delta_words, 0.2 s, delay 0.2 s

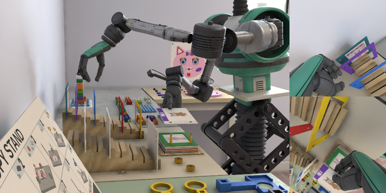R 97 267 1256, 1 10 -99, -19 98 10, 0, tips 16 41 124, 20 55 125, 5 53 125, -12 51 122, -27 51 109. L -184 149 1215, 0 100 2, 99 0 14, 15, tips 15 -32 124, 21 -62 125, 4 -62 125, -12 -62 122, -28 -64 109. Base. Camera 391, 0 17 98, 100 -1 0

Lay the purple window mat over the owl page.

R right 3 down 19 away 1 tipaway 1 tipright 2 open 1t501515494i500490496m500497499r500499500l500500500 L left 60 down 17 away 24 tipnear 3 ccw 2 tipleft 11t500499500r500500500l500500500
